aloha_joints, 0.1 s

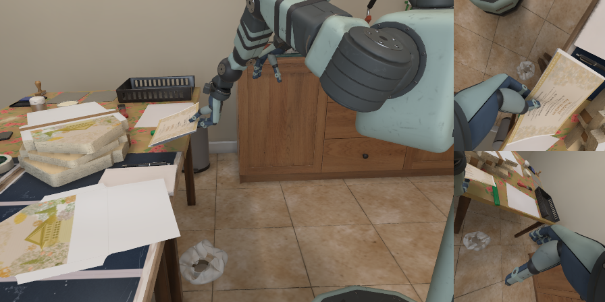R joints 147 10 16 108 19 -3 -4, 560 -174 892, 0 0 -100, 100 0 0, 81, tips 13 -10 103, 18 89 104, 3 90 105, -11 90 102. L joints 117 -19 20 70 31 -19 -140, 641 79 790, 80 45 -41, 29 31 90, 0, tips 13 -32 105, 18 -43 106, 4 -41 106, -11 -38 103. Torso joints 603. Camera -147 719 1143, 65 -64 -41, -71 -70 -3
[2.036, -0.323, 0.349, 1.225, 0.550, -0.330, -2.445, 0.00, 0.013, -0.032, 0.105, 0.018, -0.043, 0.106, 0.004, -0.041, 0.106, -0.011, -0.038, 0.103, 2.564, 0.169, 0.288, 1.884, 0.328, -0.045, -0.076, 1.00, 0.013, -0.010, 0.103, 0.018, 0.089, 0.104, 0.003, 0.090, 0.105, -0.011, 0.090, 0.102, 0.603]

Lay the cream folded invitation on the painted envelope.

[2.030, -0.324, 0.345, 1.216, 0.548, -0.332, -2.447, 0.00, 0.015, -0.050, 0.098, 0.017, -0.032, 0.102, 0.004, -0.036, 0.103, -0.011, -0.039, 0.102, 2.564, 0.169, 0.288, 1.883, 0.328, -0.045, -0.075, 1.00, 0.013, -0.010, 0.103, 0.018, 0.089, 0.104, 0.003, 0.090, 0.105, -0.011, 0.090, 0.102, 0.603]
